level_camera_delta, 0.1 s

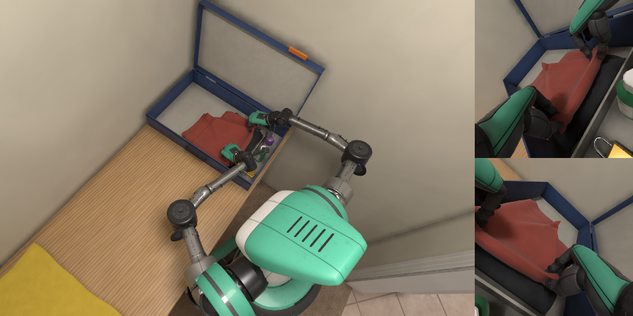R 236 1192 740, -4 100 2, -87 -5 49, 0, tips 15 33 125, 26 48 125, 5 48 126, -10 43 56, -22 42 51. L 140 1194 582, -1 100 4, 51 4 -86, 1, tips 14 -34 125, 20 -51 126, 2 -49 124, -10 -43 56, -22 -42 51. Base. Camera 1265, 12 89 43, 99 -14 0

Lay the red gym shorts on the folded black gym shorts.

R506500497500500500499t503531488i493488494m499486492r500500500l500500500 L505500497499500500499t504472488i500516494m503510495r500500500l500500500 B500500500
